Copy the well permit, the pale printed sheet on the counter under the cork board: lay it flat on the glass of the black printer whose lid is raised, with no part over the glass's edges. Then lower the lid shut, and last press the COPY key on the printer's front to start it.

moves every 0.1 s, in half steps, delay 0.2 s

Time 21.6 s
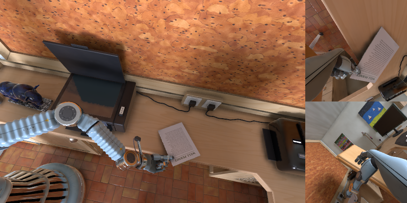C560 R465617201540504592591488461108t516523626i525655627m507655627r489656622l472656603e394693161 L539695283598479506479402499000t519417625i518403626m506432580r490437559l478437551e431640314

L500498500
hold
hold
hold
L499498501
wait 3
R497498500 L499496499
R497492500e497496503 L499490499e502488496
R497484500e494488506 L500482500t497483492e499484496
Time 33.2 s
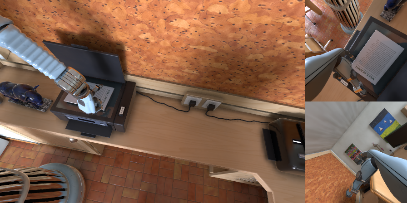C560 R464517201540504592591487461108t516523626i525655627m507655627r489656622l472656603e382591171 L448658344540553575525415547076t516477626i517338623m507432582r491436571l479439563e386559344

L492506488i499482488
L490508487i499486491
L489508486i500490494
L489508483i500493497
L488510481i501497498
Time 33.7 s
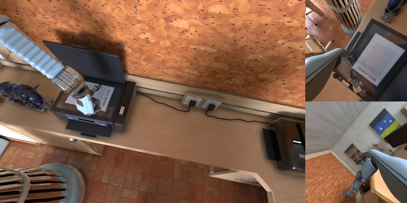C560 R465517201540504592591487461108t516523626i525655627m507655627r489656622l472656603e382591171 L447657342540554574525416547080t516477626i515330619m507432582r491436571l479439563e386558345

L488508481i501499499
L486500480i501500500
L486488480i501501501
R499500499 L488472481i501504502
L492458483i500510505
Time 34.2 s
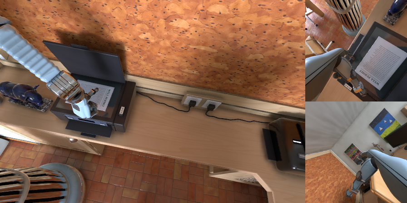C560 R465517201540504592591487461108t516523626i525655627m507655627r489656622l472656603e382591171 L444657337540554574526416548079t516477626i516332621m507432582r491436571l479439563e385558345

L493456487i500510505
L495460491
L497472494i500504501
L500482497
hold
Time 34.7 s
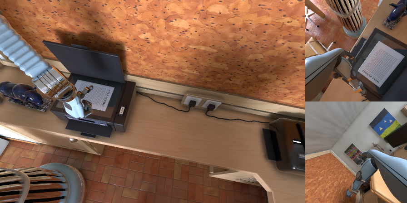C560 R465517201540504592591487461108t516523626i525655627m507655627r489656622l472656603e382591171 L442647333540554574525416547073t516477626i516344627m507432582r491436571l479439563e384552348

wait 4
L499500499
hold
hold
R499500501
hold
Lt500495500i500507500
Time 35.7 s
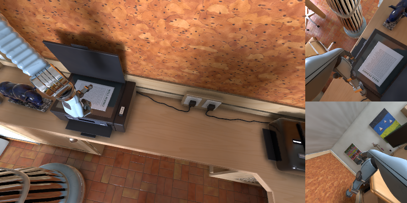C560 R465517201540504592591487461108t516523626i525655627m507655627r489656622l472656603e382591171 L442645333540554574525416547073t516477626i516345627m507432582r491436571l479439563e384550348

L499498501500496494500t500491502i500513500
L499494501499492487500t500490501i500512500
L497488506498486477500t500490500i500512500
L494484508495482469500t500488500i500513500
L493480510494476462500i500513500
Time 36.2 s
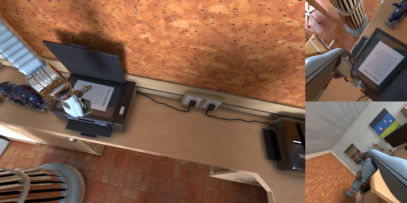C560 R465517201540504592591487461108t516523626i525655627m507655627r489656622l472656603e382591171 L442644333540551576517414549057t516468628i516358627m507432582r491436571l479439563e382550349

L493476510494472456500i500505500
L493476510494472453500t500495498i500504500
L493476510493472452500t500494499
L494476508493470452500t500499500i500504500m500500499
L494474508493470452500t500493501i501512500m501500497r500501497l501500498
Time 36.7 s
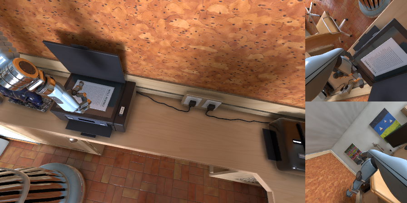C560 R465517201540504592591487461108t516523626i525655627m507655627r489656622l472656603e382591171 L440639336539541582477418552040t516458628i516371627m507431582r491436571l479439563e371543355

L496474510493472452500t499499500i500501500m501500500r500501500l501500500
L496474510491472453500t500496500i500499500m500500498r500500498l501500499
L494470511487470454500t499498499i499493500m500500501r500500502l500500501
L493466513484470457500
L491464511478470460500t499498500i500498500
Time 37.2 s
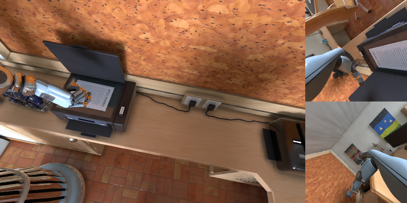C560 R465517201540504592591487461108t516523626i525655627m507655627r489656622l472656603e382591171 L438631339530532590427447544032t517451628i516376627m507431581r491437570l480440562e361546358

L491462511473472460500e480502502
L490460512473472460500e482498504
L490458512471472461500
L490458512470472462500
L490460515470470462500
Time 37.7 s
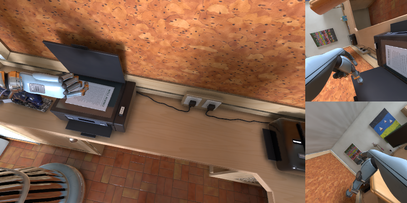C560 R465517201540504592591487461108t516523626i525655627m507655627r489656622l472656603e382591171 L435621342521545587405489529031t517449628i516373627m507430582r491437572l479440562e354547359

L491460520471468464500
L492462524473466465500
L492464527471464467500
L494464528471464470500
L494464528470464471500
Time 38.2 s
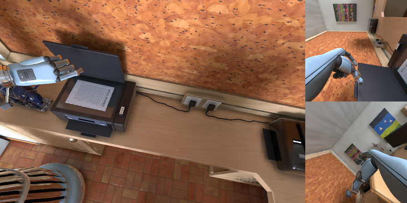C560 R465517201540504592591487461108t516523626i525655627m507655627r489656622l472656603e382591171 L433610346516563576404526499031t517449628i516373627m507430582r491437572l479440562e349548360

L494466531471464470500e496512498
L495470535472464468500
L496474540473466465500
L500484550475468463500
L503494558480470461500
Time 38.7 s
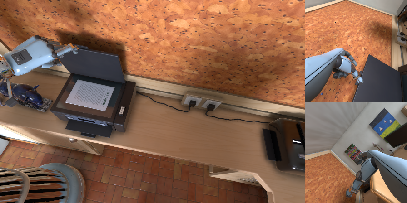C560 R465517201540504592591487461108t516523626i525655627m507655627r489656622l472656603e382591171 L431602354514579560422546458031t517449628i516373627m507430582r491437572l479440562e346552360

L503500558484472463500
L504504551487478469500e493534490
L506504538491484476500e497522494
L504504524496490484500
L500500511499496493500
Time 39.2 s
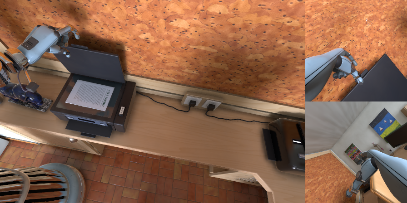C560 R465517201540504592591487461108t516523626i525655627m507655627r489656622l472656603e382591171 L433602368527582550453557432031t517449628i516373627m507430582r491437572l479440562e342561358

hold
hold
hold
L501508501t500494500i500506500
L503520506t500499500i500501500r499500500
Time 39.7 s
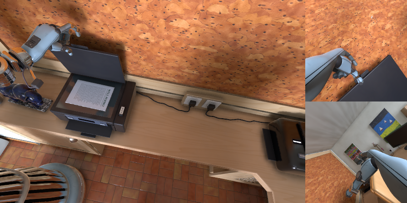C560 R465517201540504592591487461108t516523626i525655627m507655627r489656622l472656603e382591171 L433602370529581550458558430031t517449628i516373627m507430582r491437572l479440562e342563357

L503536511t499498500i500503500m500501497r499500497l501500498
L503546511t499496499i500505500m500501500r499500500l501500500
L503548506i500505500
L501544499t500495500i500505500r500500501
L498534480497500500500t500495499i500504500e506522489
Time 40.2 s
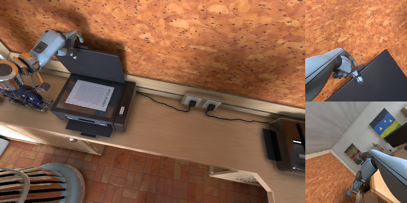C560 R465517201540504592591487461108t516523626i525655627m507655627r489656622l472656603e382591171 L434610373529581550458558430024t517445628i516379627m507430581r490437571l479440562e342567355

L492524460496500501500t499499500i500501500m500501499
L489526445493502504500t499498500i500503500m500501497r500500497l501500498
L489534439493502504500m500501496r500500496l501500497
L489542436491502505500l501500496
L487548435490504507500m501501496r500500496l501500497e506538478
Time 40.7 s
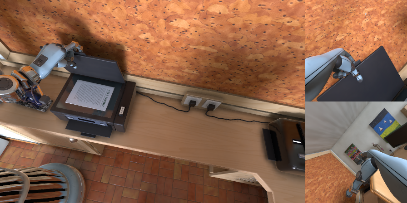C560 R464517201540503592591487461108t516523626i525655627m507655627r489656622l472656603e382591171 L433617363529583548458556429020t517441628i516379627m507431581r490437570l479440561e342575352

R503500503 L489556436490504507500i501505500m501501496l501499497e505538476
L490562440490504507500m501501496r500499497e502540470
L490566446488504508500e501540469
L490568452488504508500m501500497e499538470
L491572459490504507500e498534469
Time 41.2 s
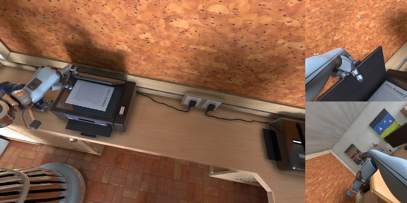C560 R464517200540503592591487461108t516523626i525655627m507655627r489656622l472656603e382591171 L429628344528586543454551427018t518440628i516379627m506433577r491437565l479438557e344586344

L491572464490504507500t499499499i500503500e498532469
L491570467491502505500i500503500m500499498e498528472
L491562464491502505500t499498499
L492558466493504504500i500499501m500499504r499500506l501501506
L495556472494504503500t499501499m500500506
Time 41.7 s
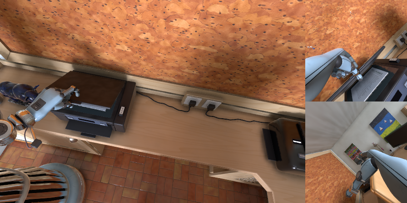C560 R465517202540504592591487461108t516523626i525655627m507655627r489656622l472656603e382591171 L427647332524590536450543425014t518438627i516385627m506432576r491437565l479438556e344596336

L496552479494502503500m500500506
L496546482494502503500t498502499m500499503
R500500500 L496540484496502504500
L497536489t499503499e507508487
L497534491497500503500
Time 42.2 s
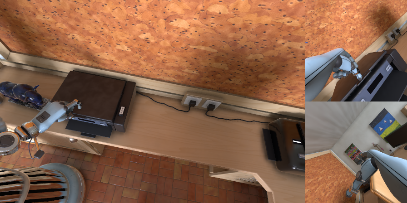C560 R465517201540504592591487461108t516523626i525655627m507655627r489656622l472656603e382591171 L426661325522592531447538424012t517436627i516384628m506431582r490437571l480439562e344602328

L497532494496500501500
L499530496496502501500
L500526497
L500524497i500501500
L500524500
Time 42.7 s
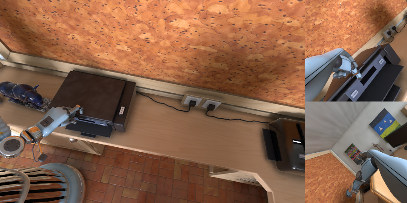C560 R465517201540504592591487461108t516523626i525655627m507655627r489656622l472656603e382591171 L425669323521593529446536424012t517435627i516382627m506430582r490437571l480439562e345604325

Li501504500
L500510500i501504501
L500502497
L500492494i501505502
L505476482m501500501
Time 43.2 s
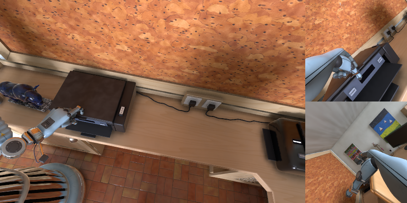C560 R465517201540504592591487461108t516523626i525655627m507655627r489656622l472656603e382591171 L425671323521593529446536424013t517435627i516381626m506430582r490437571l480439562e345605323

L509460469
L514454454i500499499e519504491
L518456447i500498499
L515468455
L508480470m500500501
